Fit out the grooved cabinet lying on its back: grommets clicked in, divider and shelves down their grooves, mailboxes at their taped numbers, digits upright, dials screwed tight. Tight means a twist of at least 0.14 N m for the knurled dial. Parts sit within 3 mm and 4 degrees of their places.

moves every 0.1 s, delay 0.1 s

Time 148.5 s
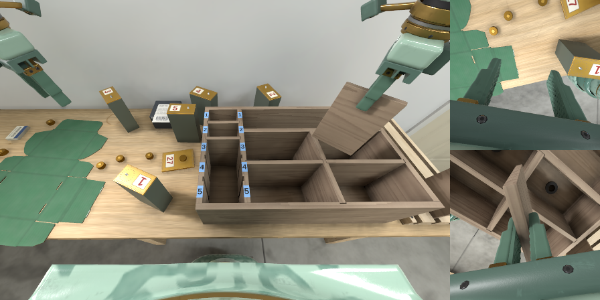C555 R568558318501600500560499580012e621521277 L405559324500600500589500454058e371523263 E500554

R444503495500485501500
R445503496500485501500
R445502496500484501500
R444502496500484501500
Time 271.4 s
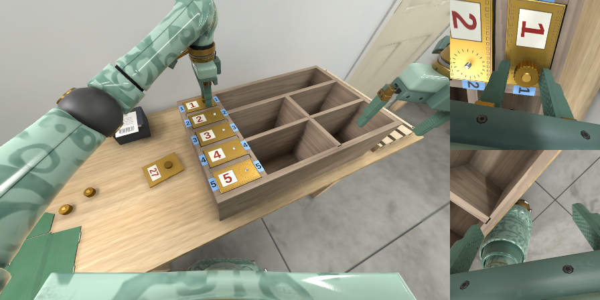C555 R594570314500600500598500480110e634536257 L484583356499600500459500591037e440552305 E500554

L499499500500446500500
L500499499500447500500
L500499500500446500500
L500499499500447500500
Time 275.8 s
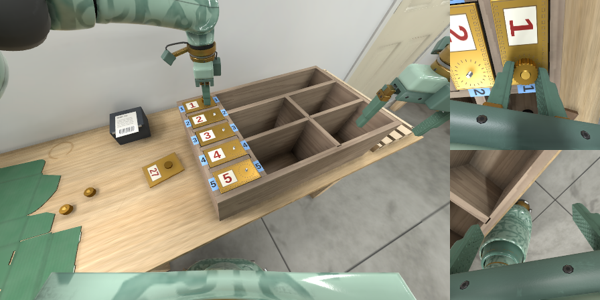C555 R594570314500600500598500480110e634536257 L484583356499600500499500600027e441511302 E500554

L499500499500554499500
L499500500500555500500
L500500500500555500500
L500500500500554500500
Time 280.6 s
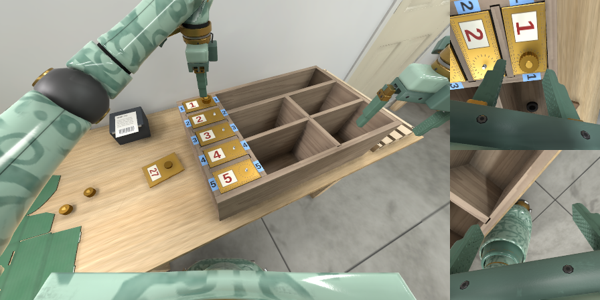C555 R594570314500600500598500480110e634536257 L483571354500600501492499600046e437544306 E500554

L492493491499462500500
L492496491500460501500
L491497489500460500500
L490498488500460500500
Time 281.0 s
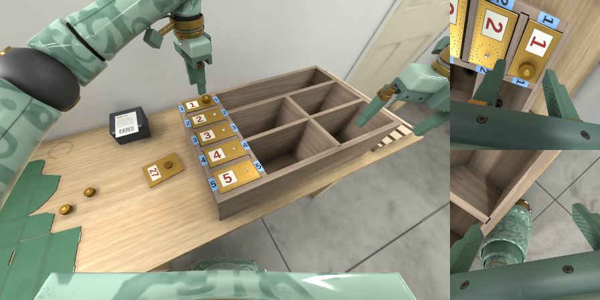C555 R594570314500600500598500480110e634536257 L479568350499600501441499580046e429537305 E500554

L490499488499460500500
L491500490499460500500
L492502491499461500500
L493503492500462500500
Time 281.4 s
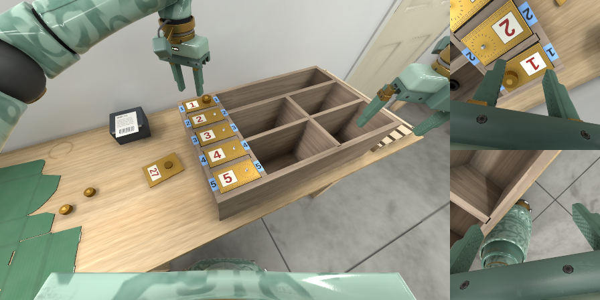C555 R594570314500600500598500480110e634536257 L475568346500600500405500533046e420531304 E500554

L493510493500471500500
L493522493500486500500
L495523494
L498512497
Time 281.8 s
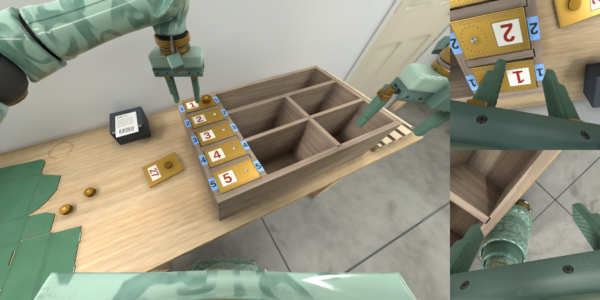C555 R594570314500600500598500480110e634536257 L472576343500600500400500499046e414532302 E500554

hold
L500499499
hold
B499498502
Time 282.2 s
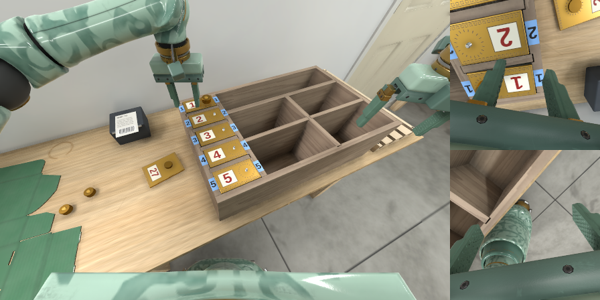C555 R594570314500600500598500480110e634536257 L472577342500600500400500499046e414533302 E500554

B496492507
B492483513
B488474520
B485466525
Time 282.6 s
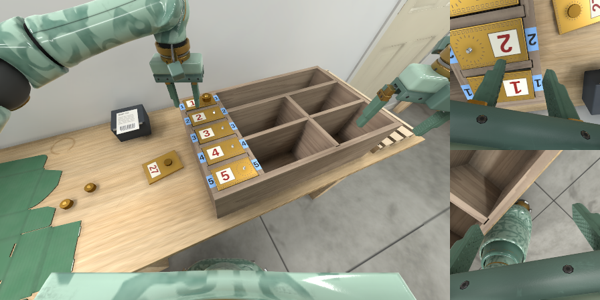C555 R594570314500600500598500480110e634536257 L472577342500600500400500500046e414533301 E500554

B484461529
B483459532
B482459532
B483460531
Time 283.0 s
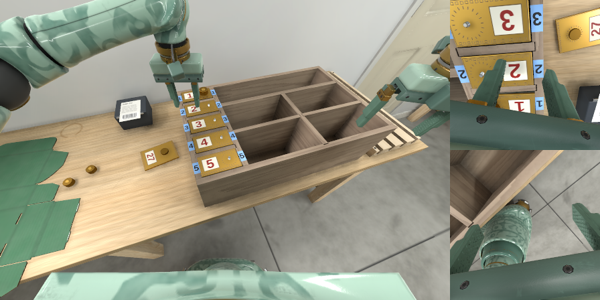C555 R594571314500600500598500480110e632536257 L472577342500600500400500500046e413533304 E500554

B485464528
B487471523
B490479516
L498500500 B494487510
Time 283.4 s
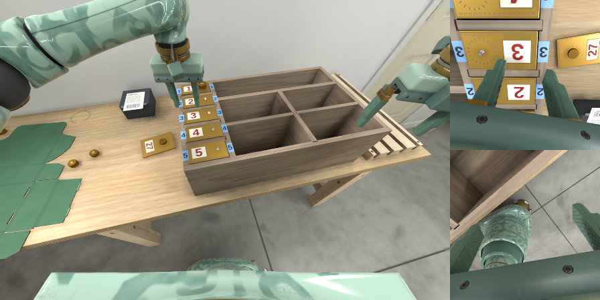C555 R594571314500600500598500480110e633536257 L472577342500600500400500500046e413533303 E500554

hold
hold
hold
hold
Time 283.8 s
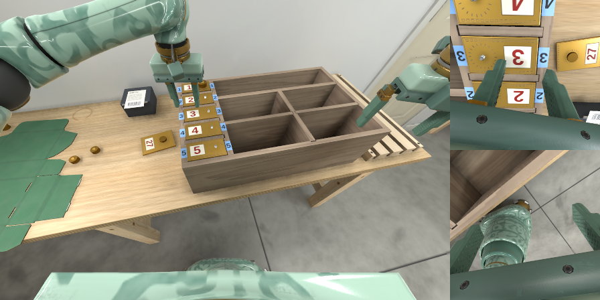C555 R594570314500600500598500480110e634536257 L472577342500600500400500500046e414533301 E500554

hold
hold
hold
L493487499500490500500
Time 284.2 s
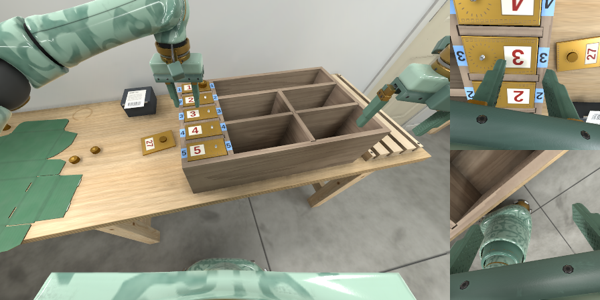C555 R594570314500600500598500480110e634536257 L472577342500600500400500500046e414533302 E500554

L486476499500480500500
L478483498500472500500
L470499498500468500500
L461511498500467500500
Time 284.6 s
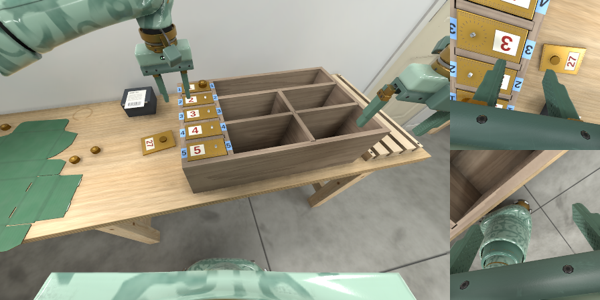C555 R594570314500600500598500480110e634536257 L465571342500600501405500468046e410527299 E500554

L454516498500467500500
L452518497499468500500
L451518497499468500500
L452518498500469500500
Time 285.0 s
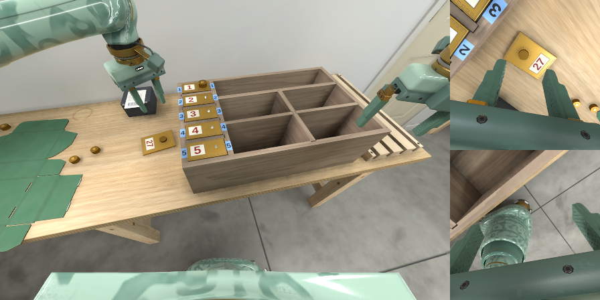C555 R594570314500600500598500480110e634536257 L446578341500600500432500427046e396528292 E500554

L452518498500468500500
L452518497500468500500
L451518497500468501500
L452518498500469501500
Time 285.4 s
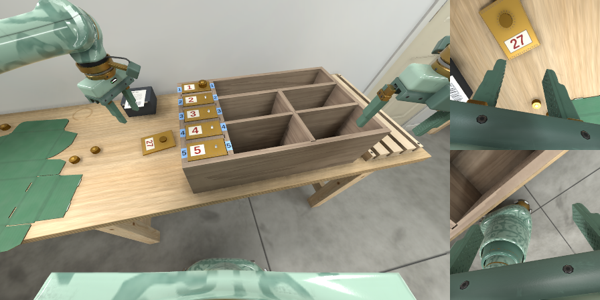C555 R594570314500600500598500480110e634536257 L425586340500600501473501404046e384531282 E500554

L452518498499469500500
L452518497500468500500
L452518497500468501500
L451519497500468500500
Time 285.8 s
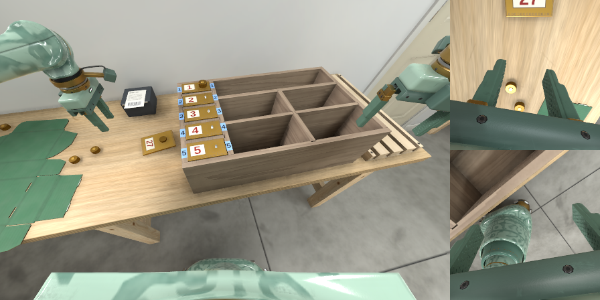C555 R594570314500600500598500480110e634536257 L402595338500600500527500404046e375535272 E500554

L453518498500470500500
L455517497500471500500
L459515498500473501500e496501493
L468512498500479501500
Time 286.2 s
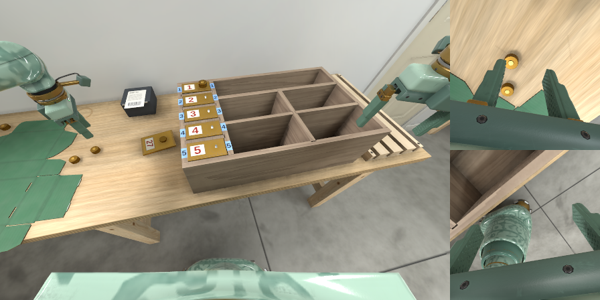C555 R594570314500600500598500480110e634536257 L384602337500600500562500421046e373538267 E500554

L478507499501485501500
L489504499500492500500
L496500499500498500500
L500499500
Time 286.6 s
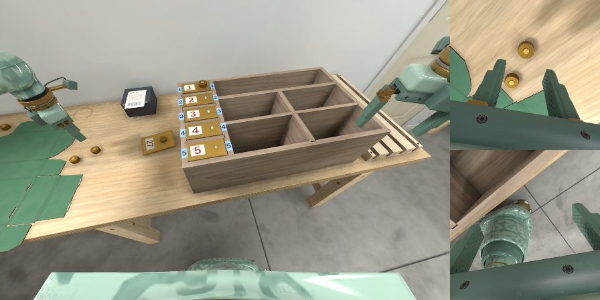C555 R594571314500600500598500480110e634536257 L376605337500600500576500434046e372538266 E500554

hold
L501502500
L501512499
L501524498
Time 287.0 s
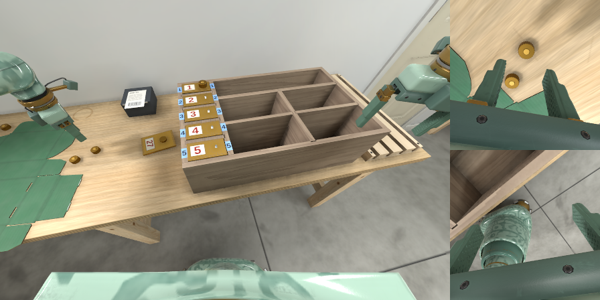C555 R594571314500600500598500480110e634536257 L376606337500600500575500434046e372538266 E500554

L500530497
L500530498
L501526499
L501520499
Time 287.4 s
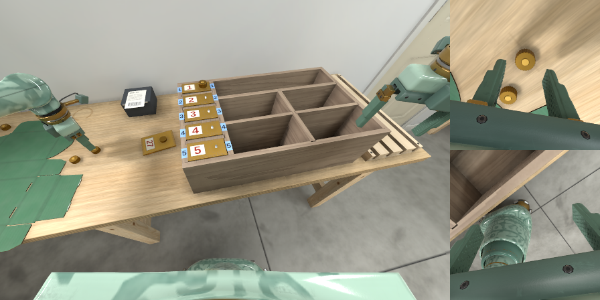C555 R594571314500600500598500480110e634536257 L376619336500600500575500434046e373543267 E500554

L500517499
L500516499
L500509500
hold
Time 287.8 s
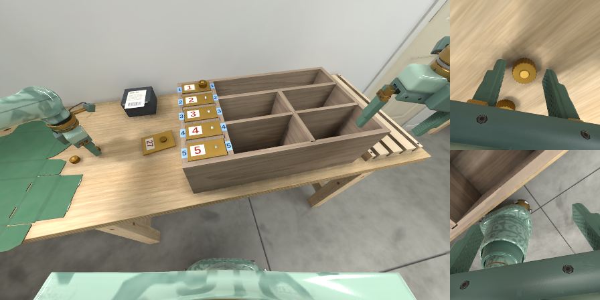C555 R594571314500600500598500480110e634536257 L377626336500600500575500434046e374546269 E500554

L500499499
hold
L500500499500500500460
L500500500500500500460
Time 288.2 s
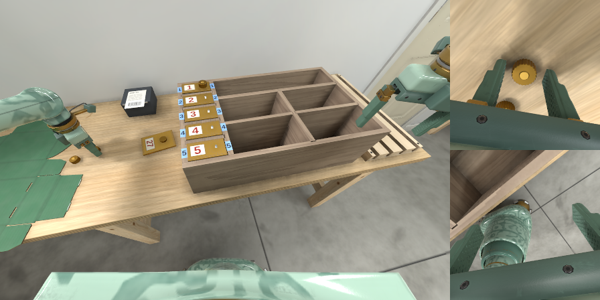C555 R594571314500600500598500480110e634536257 L377626336500600500575500434041e374546269 E500554

L500499500500500500474
hold
L500497500
L503483500
L507467501
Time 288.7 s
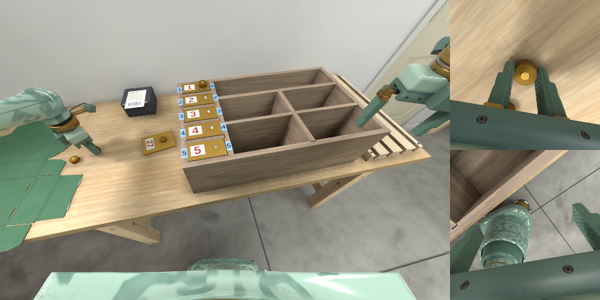C555 R594571314500600500598500480110e634536257 L377626336500600500575500434027e374546269 E500554

L516459503500499500500
L524460505500495500500e501482504
L531468507499481500500e505483509
L535475507499468500500e508486513
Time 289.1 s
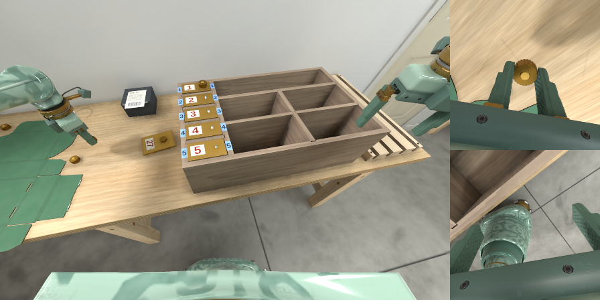C555 R594571314500600500598500480110e634536257 L383611338500600501577501436027e373540268 E500554

L541479508500465500500e511488517
L546479510500468499500e514486519
L549479510500469499500e517484521
L550479510500469499500
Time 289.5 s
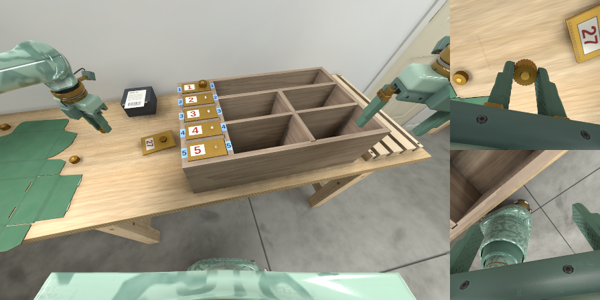C555 R594570314500600500598500480110e634536257 L400601342499600500598501479027e377534275 E500554

L550479510500470500500
L549479510500470500500
L549478511500469499500
L549478511500469499500
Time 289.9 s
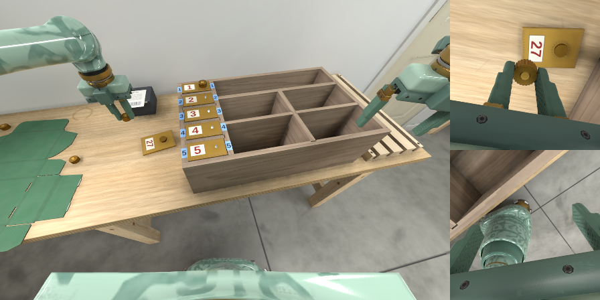C555 R594570314500600500598500480110e634536257 L421592346499600500597501524027e387526285 E500554

L549479510500469500500
L549479509500470500500
L549479510500470499500
L549478510500470499500
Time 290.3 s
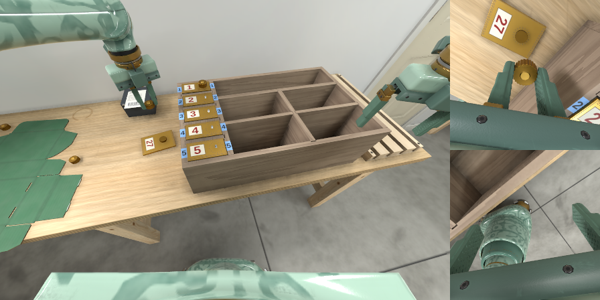C555 R594570314500600500598500480110e634536257 L445582352500600499573501568027e406516295 E500554

L549479510500470500500
L550478510501469500500
L549479510501468500500e546492509
L547482509500469500500e548497507
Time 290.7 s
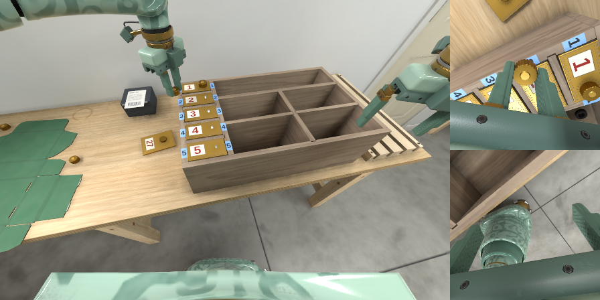C555 R594570314500600500598500480110e634536257 L466573357500600500535501594027e426510300 E500554

L540494508500475500500e542501504
L531507507501482500500
L518516503501490499500
L506521500
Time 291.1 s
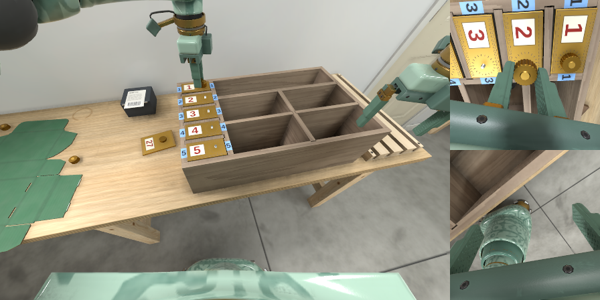C555 R594570314500600500598500480110e634536257 L481571360499600500504501600027e439511302 E500554

L500514500
L499504500500500500500
hold
L500499499
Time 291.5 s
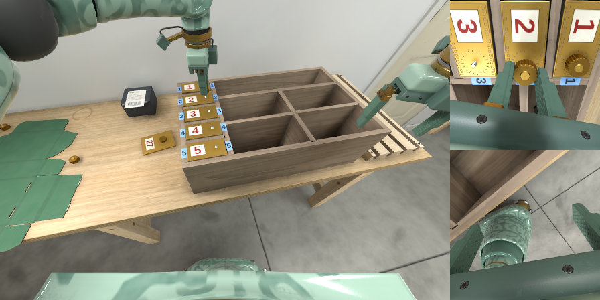C555 R594570314500600500598500480110e634536257 L482577360500600500501500600027e440514303 E500554

L500501499500498500500
L501505499500486500500
L501509499499476500500
L501508499499482500500
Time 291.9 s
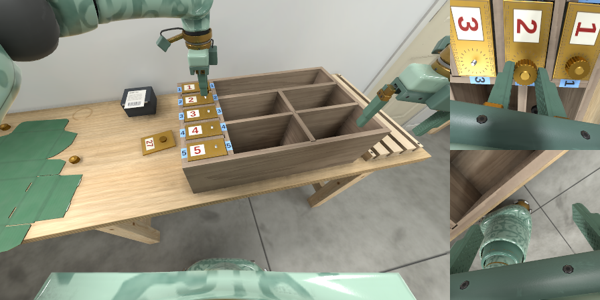C555 R594570314500600500598500480110e634536257 L483578360500600500492500600027e441514303 E500554

L501506499500493500500
L500505500
L500504499500504500500
L500503499500522500500
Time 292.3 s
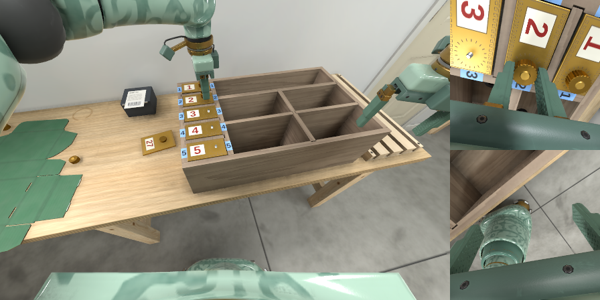C555 R594570314500600500598500480110e634536257 L483582361500600499476501597027e441516303 E500554

L500501499500542500500
L500501499500551499500
L499501499500553499500
L499501499500554499500
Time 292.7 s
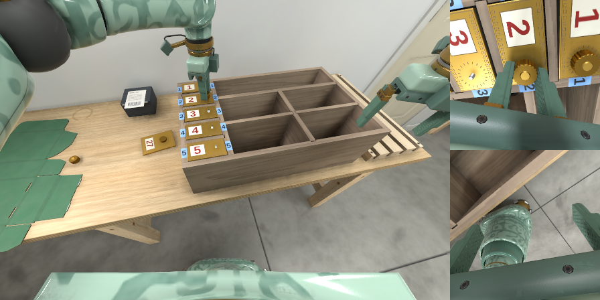C555 R594570314500600500598500480110e634536257 L483582361500600499534501594027e439520304 E500554

L499501499500554499500
L499501499500553499500
L499501499501553499500
L500501500501553499500
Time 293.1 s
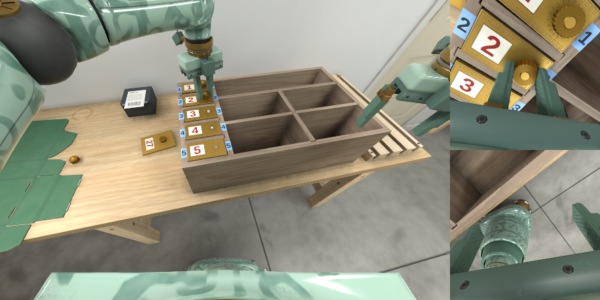C555 R594570314500600500598500480110e634536257 L483582360499600499591501542027e437525305 E500554

L500501500500553499500
L500501500500554499500
L500501500500553499500
L500501499500553499500
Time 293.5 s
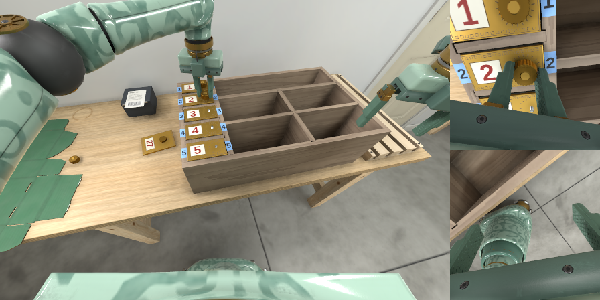C555 R594570314500600500598500480110e634536257 L483582361499600499594500466027e437530306 E500554

L500501499500554499500
L500501499500553499500
L500501499500553499500
L501501499500553498500
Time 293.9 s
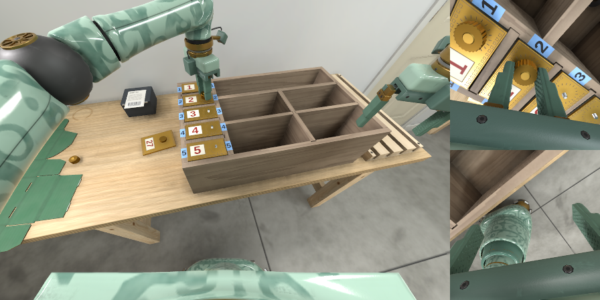C555 R594570314500600500598500480110e634536257 L483582361499600500551500414027e437534306 E500554

L501502499500554499500
L501502499500554499500e501508500
L501502499500553499500
L501502498500553499500
